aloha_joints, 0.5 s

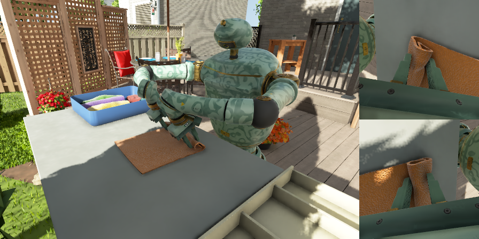R joints 109 28 -93 95 -102 117 118, 461 -94 830, -48 5 -88, -88 -4 48, 30. L joints 107 22 -90 87 161 -131 23, 482 92 831, -48 6 -88, 88 -5 -48, 30. Torso joints 149. Base. Camera 975 620 1232, -58 -72 -39, -78 62 1
[1.872, 0.378, -1.568, 1.523, 2.819, -2.294, 0.399, 0.27, 1.903, 0.483, -1.617, 1.666, -1.773, 2.046, 2.056, 0.27, 0.149, 0.000, 0.000, 0.000]

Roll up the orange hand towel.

[1.867, 0.385, -1.525, 1.546, 2.700, -2.263, 0.387, 0.38, 1.933, 0.488, -1.620, 1.681, -1.830, 2.012, 2.078, 0.38, 0.149, 0.000, 0.000, 0.000]
